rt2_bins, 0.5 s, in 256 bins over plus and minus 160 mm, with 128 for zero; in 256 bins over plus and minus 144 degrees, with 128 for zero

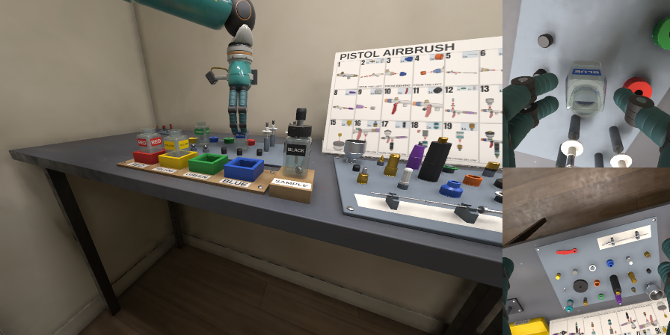R 352 -119 259, 0 0 -100, 0 100 0, 126, tips 0 -75 146, 12 74 147, -12 74 147. L 532 334 69, -1 0 -100, 87 49 -1, 49, tips 0 33 146, 12 -33 147, -12 -33 147. Base. Head 34 20. Camera 169 53 121, 77 53 -35, 56 -83 0

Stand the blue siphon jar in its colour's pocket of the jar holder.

0 128 128 128 128 128 128 0 128 128 128 128 128 128 128 128 128 128 128 123 128 128 128 192 128 121 128 128 135 128 128 135 128 128 128 128 128 128
